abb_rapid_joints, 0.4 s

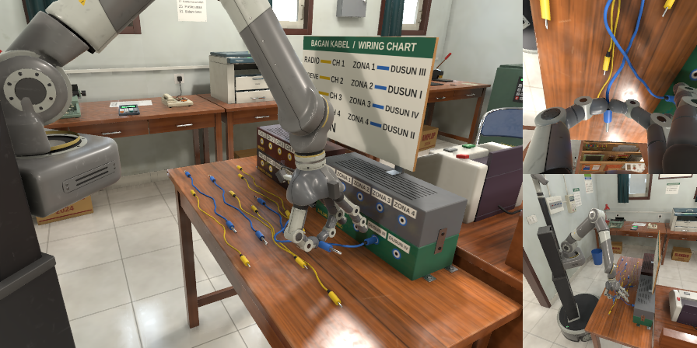R joints 33 44 -35 115 42 30 -80, 288 -468 81, 1 -15 -99, 86 -50 9, 1, tips 0 -16 158, 30 110 168, 0 8 160, -30 109 168. Torso joints 783. Base. Camera -349 -600 494, 86 36 -37, 39 -92 0
MoveAbsJ [32.9,44.3,-34.9,115.3,41.7,30.3,-80.0], vmax, fine, tool0;
g_MoveTo 0.8;
Set_thumb [0.0,-15.8,158.2];
Set_index [30.3,110.3,168.0];
Set_middle [0.0,8.3,160.0];
Set_ring [-30.3,109.4,168.4];
Set_torso [783.0];
Set_base [0.0,0.0,0.0];

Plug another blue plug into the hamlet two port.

MoveAbsJ [39.1,36.8,-24.9,118.5,33.8,28.9,-101.3], vmax, fine, tool0;
g_MoveTo 0.0;
Set_thumb [0.0,-12.0,156.0];
Set_index [30.3,112.1,166.8];
Set_middle [0.0,3.9,158.0];
Set_ring [-30.3,112.8,165.9];
Set_base [-0.1,0.0,0.0];
